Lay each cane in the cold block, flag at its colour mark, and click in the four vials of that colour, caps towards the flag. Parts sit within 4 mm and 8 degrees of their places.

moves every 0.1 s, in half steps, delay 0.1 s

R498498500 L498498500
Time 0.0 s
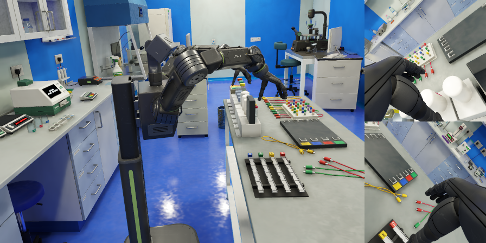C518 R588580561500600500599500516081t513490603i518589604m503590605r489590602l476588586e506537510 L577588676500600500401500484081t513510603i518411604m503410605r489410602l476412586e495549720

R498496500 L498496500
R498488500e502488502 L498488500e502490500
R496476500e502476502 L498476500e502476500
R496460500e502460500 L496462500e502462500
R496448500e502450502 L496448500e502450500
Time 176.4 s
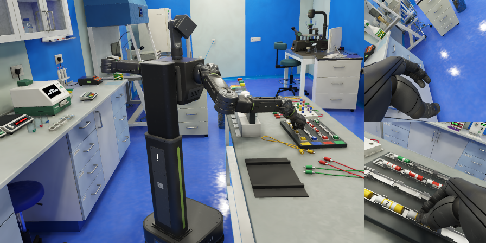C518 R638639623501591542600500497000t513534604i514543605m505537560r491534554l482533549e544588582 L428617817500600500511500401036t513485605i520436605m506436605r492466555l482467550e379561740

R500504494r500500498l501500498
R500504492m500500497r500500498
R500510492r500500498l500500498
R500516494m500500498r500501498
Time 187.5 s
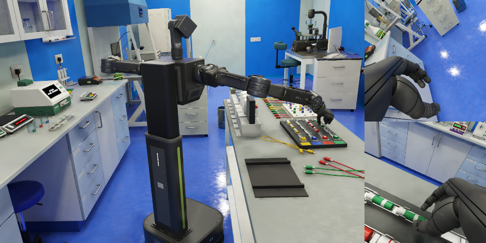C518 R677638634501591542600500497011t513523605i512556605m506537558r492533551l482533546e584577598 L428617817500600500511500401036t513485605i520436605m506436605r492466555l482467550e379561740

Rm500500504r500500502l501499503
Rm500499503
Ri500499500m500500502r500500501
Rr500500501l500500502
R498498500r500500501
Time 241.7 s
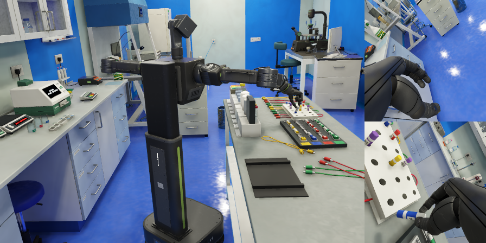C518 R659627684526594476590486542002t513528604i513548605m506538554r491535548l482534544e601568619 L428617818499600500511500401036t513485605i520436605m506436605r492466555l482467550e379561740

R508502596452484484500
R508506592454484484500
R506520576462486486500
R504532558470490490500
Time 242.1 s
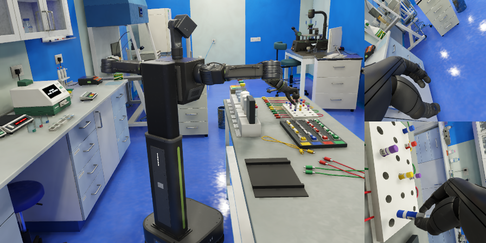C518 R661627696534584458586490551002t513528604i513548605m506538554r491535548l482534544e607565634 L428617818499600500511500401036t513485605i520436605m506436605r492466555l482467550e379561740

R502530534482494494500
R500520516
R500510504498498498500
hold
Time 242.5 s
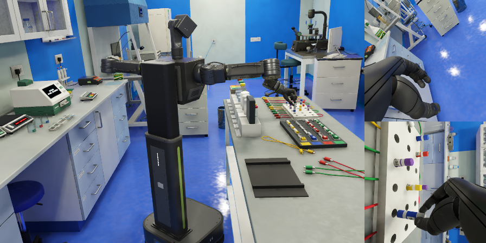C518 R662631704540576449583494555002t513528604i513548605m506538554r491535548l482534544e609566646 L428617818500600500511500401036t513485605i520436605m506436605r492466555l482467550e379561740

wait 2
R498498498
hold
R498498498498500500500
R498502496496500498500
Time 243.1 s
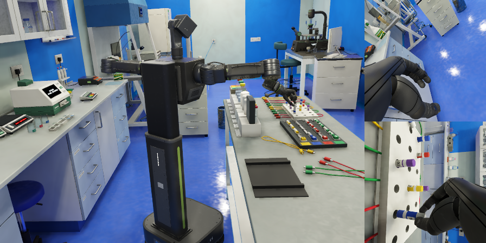C518 R662632704541576450583493556002t513528604i513548605m506538554r491535548l482534544e609566646 L428617818500600500511500401036t513485605i520436605m506436605r492466555l482467550e379561740

R498506496
R498510498
R498512498
R498516498
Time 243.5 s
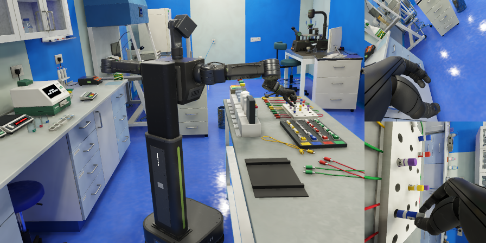C518 R662633704541575448583493556002t513528604i513548605m506538554r491535548l482534544e609567647 L428617818500600500511500401036t513485605i520436605m506436605r492466555l482467550e379561740

R500516498
R500518498500500498500
R500516498
R498514498
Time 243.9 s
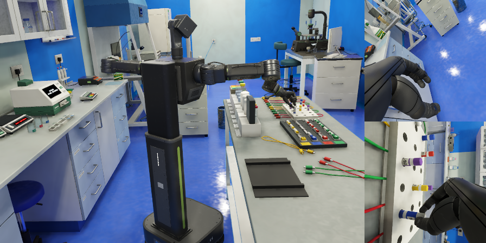C518 R662635703541575448583493556002t513528604i513548605m506538554r491535548l482534544e610568648 L428617818500600500511500401036t513485605i520436605m506436605r492466555l482467550e379561740

R498510498
hold
hold
hold
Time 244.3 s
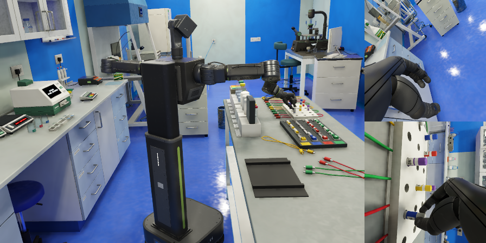C518 R662637703542574448583493556002t513528604i513548605m506538554r491535548l482534544e610569648 L428617818500600500511500401036t513485605i520436605m506436605r492466555l482467550e379561740

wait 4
R498500496
hold
hold
hold
R500498498
Rt502506499i501493498
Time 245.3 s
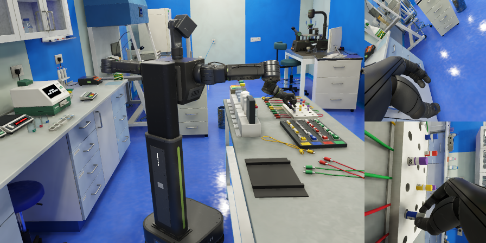C518 R662637703542575448583493556002t513528604i513548605m506538554r491535548l482534544e610569648 L428617818500600500511500401036t513485605i520436605m506436605r492466555l482467550e379561740

Rt501505499i501495498
Rt500502500i500498500
Rt499500500i500501500
Rt500499500i500502500
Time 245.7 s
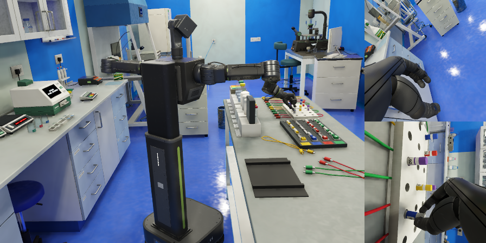C518 R662637703542575448583493556003t513527605i513549605m506538554r491535548l482534544e610569648 L428617818500600500511500401036t513485605i520436605m506436605r492466555l482467550e379561740

Rt500498499i500502499
Rt500497500i500503500
Rt500494500i499507500m500500501r500500501l500500501
Rt500489500i499512500m500498503r500500503l500500502
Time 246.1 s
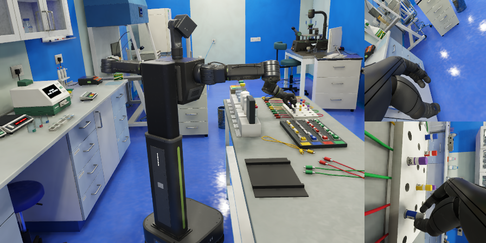C518 R662637703542575448583493556007t512525604i513551605m506538554r491535548l482534544e610569648 L428617818500600500511500401036t513485605i520436605m506436605r492466555l482467550e379561740

Rt500491500i499511500m500499503l500499503
Rm500498504r500500503
Rm499500505r500500503l500500502
Rr500500502l500500501
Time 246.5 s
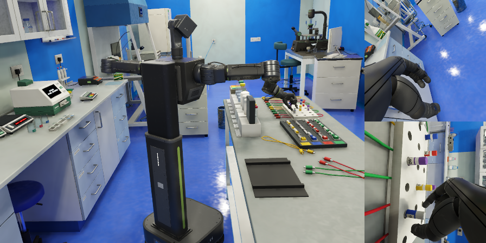C518 R662637703542575448583493556021t512515604i512563605m506536558r491535552l482533547e610569648 L428617818500600500511500401036t513485605i520436605m506436605r492466555l482467550e379561740

R498498498502500502500m500501503r500500502l500500501
R500498496514504506500l500500501
R502496494528508510500
R502496492540512514500r500499501l501500501
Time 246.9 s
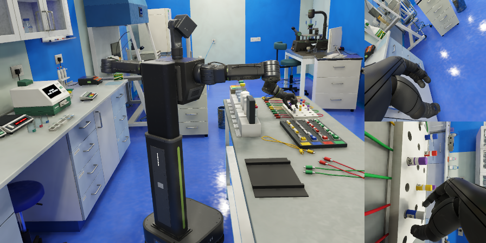C518 R662637703540577450583492555023t512515604i512564605m505536562r491535554l481534548e609569646 L428617818500600500511500401036t513485605i520436605m506436605r492466555l482467550e379561740

R504494492546514516500
R504494492548514518500
R504496492550514518500r500499501
R502496492550514516500l500499501
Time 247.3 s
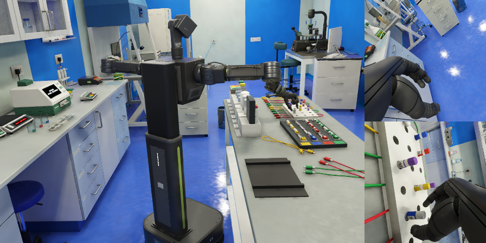C518 R662637703530589467588488547023t512515604i512564605m506537562r491534555l482534549e608569639 L428617818500600500511500401036t513485605i520436605m506436605r492466555l482467550e379561740

R502498490550514516500
R502496490550514516500
R504498488548514518500
R504496490548514518500
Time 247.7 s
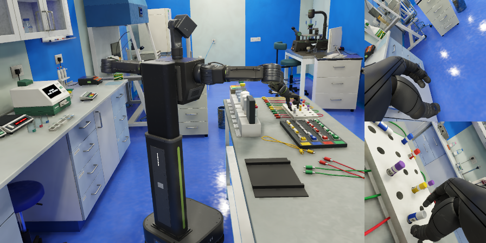C518 R662637702520597490592485536023t512515604i512564605m506537562r491533556l482533550e606571631 L428617818500600500511500401036t513485605i520436605m506436605r492466555l482467550e379561740

R504498490548514518500
R502498490550514516500
R502500490550514516500
R502500490550514516500
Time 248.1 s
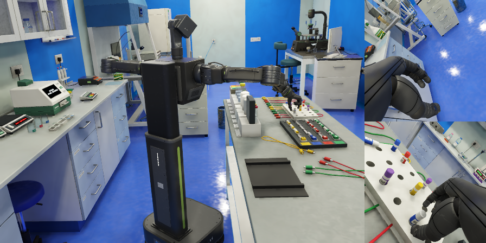C518 R663637702512599510595486527023t512515604i512564605m506537562r491533556l482533550e604571627 L428617818500600500511500401036t513485605i520436605m506436605r492466555l482467550e379561740

R502500490550514518500
R502502488550514518500
R500502490548514518500
R500502490548514516500
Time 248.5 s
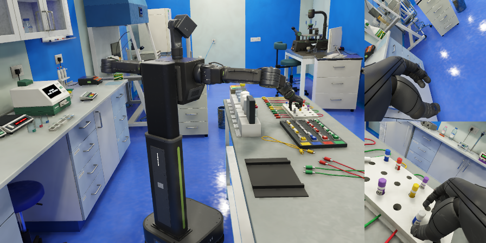C518 R663637702504592538598490515023t512515604i512564605m506537562r491533556l482533550e601573620 L428617818500600500511500401036t513485605i520436605m506436605r492466555l482467550e379561740

R500502490548514516500
R500504490550514518500
R500504492546512518500
R500502494534510512500
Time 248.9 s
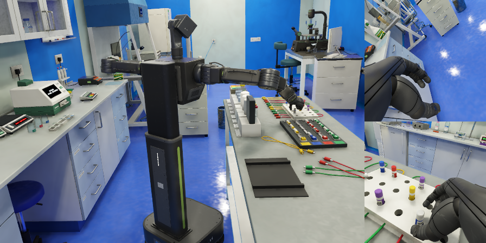C518 R663638701500580560600496505023t512515604i512564605m506537562r491533556l482533550e600574617 L428617818500600500511500401036t513485605i520436605m506436605r492466555l482467550e379561740

R500502494520506508500
hold
R498498498
hold
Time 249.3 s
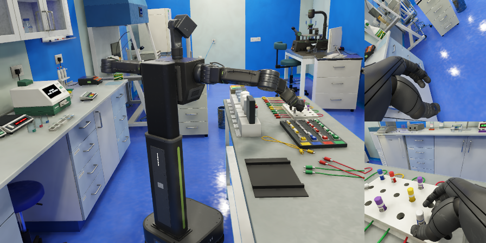C518 R663638701498572569600500502023t512515604i512564605m506537562r491533556l482533550e599574617 L428617818500600500511500401036t513485605i520436605m506436605r492466555l482467550e379561740

hold
R500508500t500503500i500498500
R500516502t500508500i500492500
R500524502t500512500i500488500
R500524500t500511500i501488500
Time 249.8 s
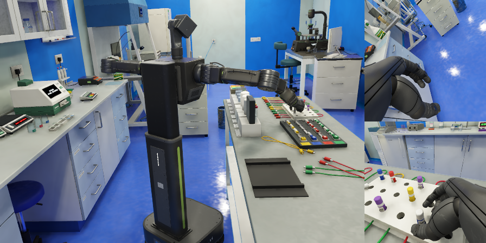C518 R663639701498572569600501502019t512518604i512561605m506537562r491533556l482533550e599575617 L428617818500600500511500401036t513485605i520436605m506436605r492466555l482467550e379561740

R500518500t500501500i500498500
Rt501506498i501494498m500500498r500501498l500500499
Rt500503500i500497500m499500500r500501500l501500500
hold
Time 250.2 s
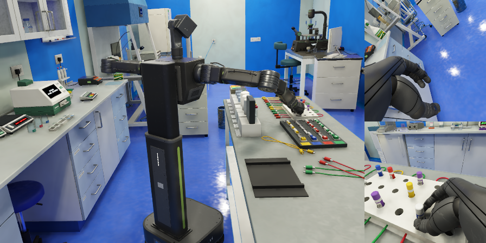C518 R664642701498572569600501502004t513527604i513551605m506537561r491534555l482533550e600576618 L428617818500600500511500401036t513485605i520436605m506436605r492466555l482467550e379561740

Rt500501500i500499500m500500501
Rt501505498i501495498m500500498r500500498l500500498
hold
Rt500508498i501493498m500500497
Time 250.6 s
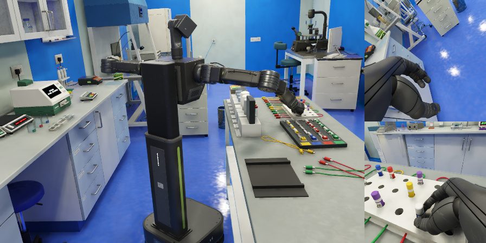C518 R663642701498572569600500502003t513527604i513550605m505537561r492534555l482533549e600576618 L428617818500600500511500401036t513485605i520436605m506436605r492466555l482467550e379561740

R498494498m500500497r500500498l501500498
R498472498500500498500r500500498
R500444498498500498500t501507498i501493498m500500497r500500498l501500498
R500408492488502498500
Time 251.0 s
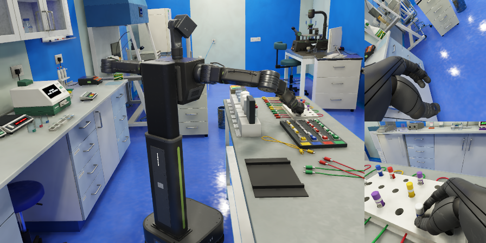C518 R663640701499572569600500502003t512528604i513550605m505537558r492534552l483533547e600575617 L428617818500600500511500401036t513485605i520436605m506436605r492466555l482467550e379561740

R496386482476502500500m500500497r500500498l500500498
R488398452464500502500
R480426420456498502500
R474458392450498502500r500501498l500501499e456498444
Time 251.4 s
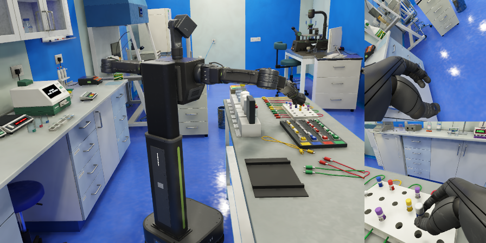C518 R664625697500580560600500500003t513528604i513550605m505537555r492534550l482533545e596571611 L428617818500600500511500401036t513485605i520436605m506436605r492466555l482467550e379561740

R474480376448500502500e452506444
R474492368446502502500e452512448
R476498366446502502500e452514452
R476500366444502502500
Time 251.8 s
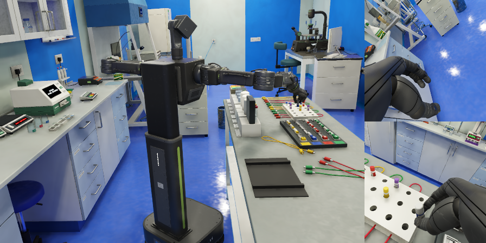C518 R660622678500593537600500500003t513528604i513550605m505537555r492535549l482534544e589572602 L428617817500600500511500401036t513485605i520436605m506436605r492466555l482467550e379562740

R476502366444502500500
R476504366444502500500
R478504366444502500500
R478504366444502500500
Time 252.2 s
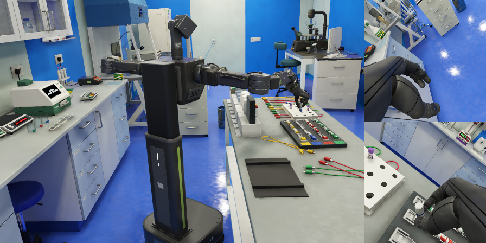C518 R657623660500599513600500500003t513528604i513550605m505537555r492535549l482534544e583573598 L428617818500600500511500401036t513485605i520436605m506436605r492466555l482467550e379562740

R478504366444502500500
R478504366444504500500
R478510370446504500500
R482532388450502500500
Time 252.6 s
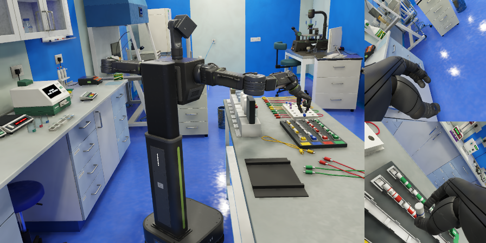C518 R653624637499598481600500498003t513528604i513550605m505537555r492535549l482534544e575572591 L428617817500600500511500401036t513485605i520436605m506436605r492466555l482467550e379562740

R486556414458502500500
R492568448
R496566474484502500500
R498556490
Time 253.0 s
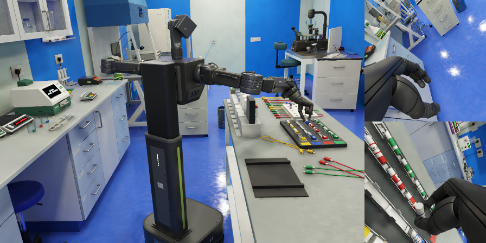C518 R651630624499593462600500497003t513528604i513550605m505537555r492535549l482534544e574571591 L428617817500600500511500401036t513485605i520436605m506436605r492466555l482467550e379562740

R498548498
R498540500
R498532500
R500520500
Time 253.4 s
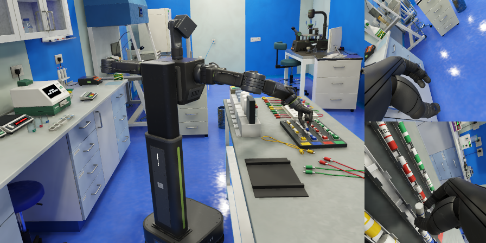C518 R651639622499591459600500497003t513528604i513550605m505537555r492535549l482534544e577571592 L428617817500600500511500401036t513485605i520436605m506436605r492466555l482467550e379562740

hold
R500504500
hold
hold
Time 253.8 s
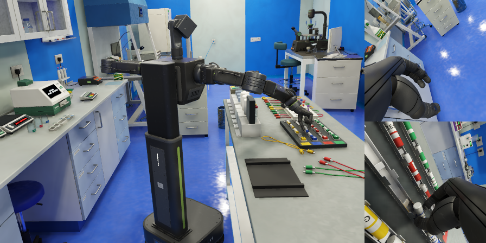C518 R651641622499591459600500497003t513528604i513550605m505537555r492535549l482534544e577571593 L428617817500600500511500401036t513485605i520436605m506436605r492466555l482467550e379562740

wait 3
R500500500
hold
hold
R500502500t500503499i500496499
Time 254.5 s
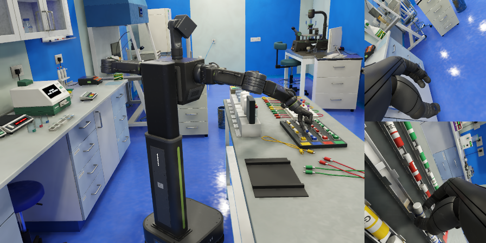C518 R651641622499591459600500497003t513528604i513550605m505537555r492535549l482534544e577571593 L428617817500600500511500401036t513485605i520436605m506436605r492466555l482467550e379562740

Rt500501500i500499500
Rt500499500i500501500
R500500500t500498500i500502500
R500490500t500498500i500503500
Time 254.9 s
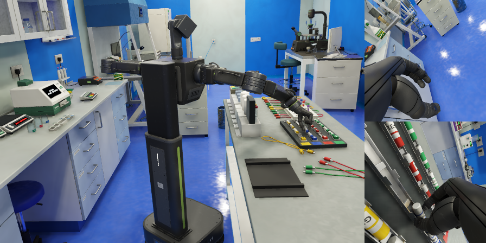C518 R651641623499591459600500497005t512526604i513551605m505537555r492535549l482534544e577571593 L428617817500600500511500401036t513485605i520436605m506436605r492466555l482467550e379562740

R498480500t500497500
R498478500i499503500
Rm500500504r500500502l500500502
Ri500502500l500499503
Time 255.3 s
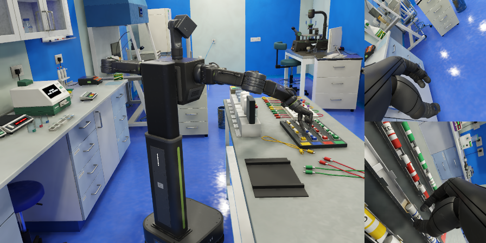C518 R651639622499591459600500497009t512524604i513553605m505537555r492535549l482534544e577571592 L428617817500600500511500401036t513485605i520436605m506436605r492466555l482467550e379562740

Ri500501500m500500503r500499505
Rm500500502l500499504
Rm500500502r500499504
Rt500502500i500497500m500500504l500500503
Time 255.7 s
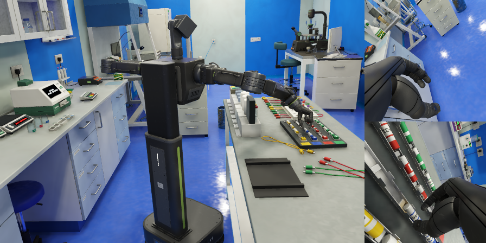C518 R651638623499591459600500497010t512523604i513555605m505537559r492534553l482532548e576571592 L428617817500600500511500401036t513485605i520436605m506436605r492466555l482467550e379562740

Rt500505500i500495500
Ri500494500
Rt500504500i500494500
Rt500504500i501494500
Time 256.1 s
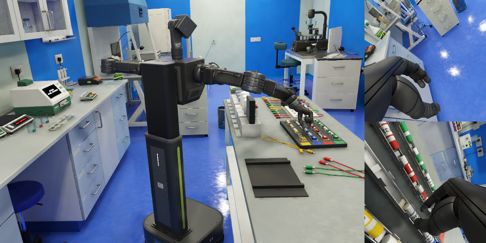C518 R651638623499591459600500497003t512528604i513550606m505537562r492533555l482533550e576571592 L428617817500600500511500401036t513485605i520436605m506436605r492466555l482467550e379562740

Rt500504500i501494500
Rt500504500i501494499
Rt500504500
Rt500504500
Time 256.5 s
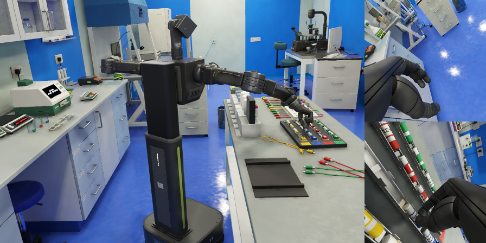C518 R651638623499591459600500497000t512531604i514544606m505537562r492533555l482533550e576571592 L428617817500600500511500401036t513485605i520436605m506436605r492466555l482467550e379562740

R500500498t500505500
Rt500503499i500497499
Rt501504498i501494498m500500498r500501498l501501498
R498502498t501504498m500500497r500500498l501500498
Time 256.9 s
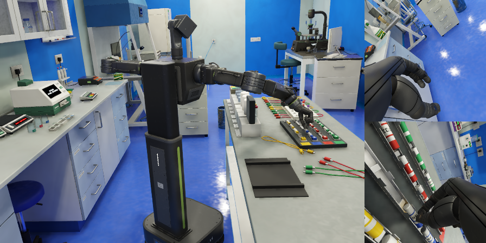C518 R651638622499591459600500497000t512534605i514544605m505537562r492533555l482533550e576571592 L428617817500600500511500401036t513485605i520436605m506436605r492466555l482467550e379562740

R498504498r500500498
R498506500m500500497r500500498l500500498
R500506500
R500510500
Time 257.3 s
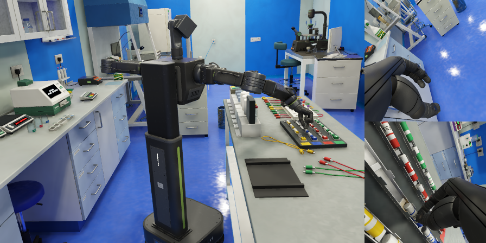C518 R651639622499591459600500497000t513534604i514542605m505537559r492534552l482533548e576571592 L428617817500600500511500401036t513485605i520436605m506436605r492466555l482467550e379562740

R500514500m500500499r500501499l500501499
R498520500t501507498i501493498
R498526500t501509497i501491497m500500498r500501498l500501499
R498532498t502510497i502489496m500500498l500500498
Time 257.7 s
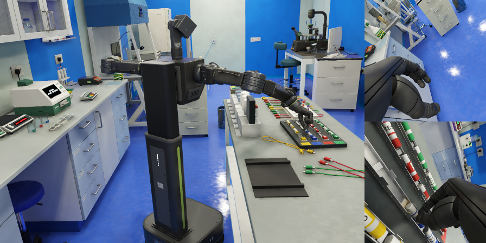C518 R651640622499591459600499497000t512534604i514542605m505537557r492534551l482534546e577571592 L428617818500600500511500401036t513485605i520436605m506436605r492466555l482467550e379562740

R500534496t502511497m500500497r499500498l500500498
R500532496r499500498
Rt503511496l500501498
Rm500501499r500501498
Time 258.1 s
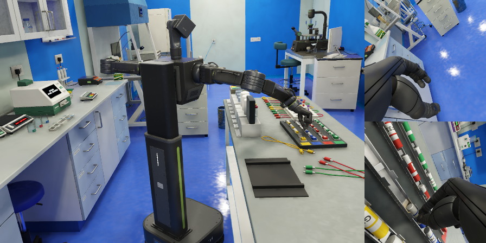C518 R650640623500591459600498497000t511535604i514542605m505537554r491535549l482534544e578571593 L427618818500600500511500401036t513485605i520436605m506436605r492466555l482467550e379562740

Rm500501499
hold
R500524496500498504500
R502488498500496504500t503504498i501497498m500500502r500500501l500500501
R502450508498494504500t502490501i499511501m500499506r500499503l500500503
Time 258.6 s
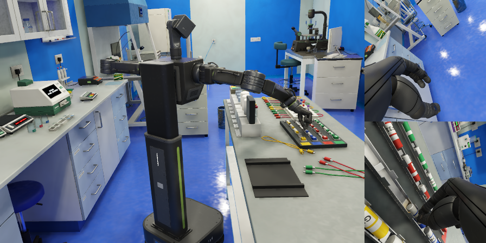C518 R650640623500591459600499497000t511534604i514542605m505538554r492536547l482535543e577571593 L427617818500600500511500401036t513485605i520436605m506436605r492466555l482467550e379562740

R506432546496484500500t502481500i499521500r500500505l501498505
R510426590494476496500t500482500i498522500m500500505r500499504l500499503
R510448626492468494500t500488500m500500504l500499502
R513470646490466494500r500500502l500500501
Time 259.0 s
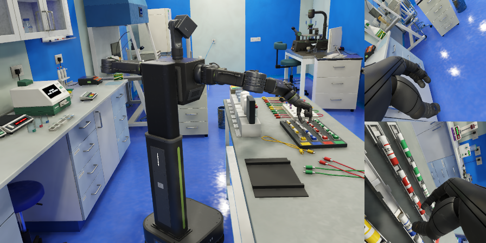C518 R652630633505590457600498508021t512516604i513562606m505537560r492534552l482534547e579570594 L428617817500600500511500401036t513485605i520436605m506436605r492466555l482467550e379562740

R515488656490464496500r500500502l500500501
R517496658490464496500l500500501
R517498660492462494500r500500502l500500501
R515498660492462494500
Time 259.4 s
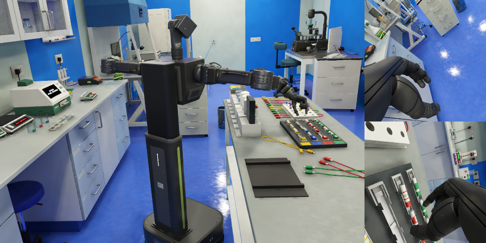C518 R655629656515587454596497526023t512514605i512564605m505537562r492534554l481534549e591571605 L428617818499600500511500401036t513485605i520436605m506436605r492466555l482467550e379562740

R515498660492462494500l501500501
R515498658492464494500r500499501e566508602
R515498658492464494500e560502608
R515496658492464494500l500499501e552502612
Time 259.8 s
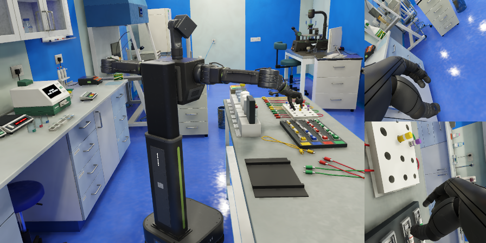C518 R658629678525585454590496543023t512514605i512564605m505537562r492534556l482533549e599572616 L428617818500600500511500401036t513485605i520436605m506436605r492466555l482467550e379562740

R515496658490462494500e546504618
R515496656490462494500e538506618
R515496656492462494500e530506618
R515496656492462494500e522508618
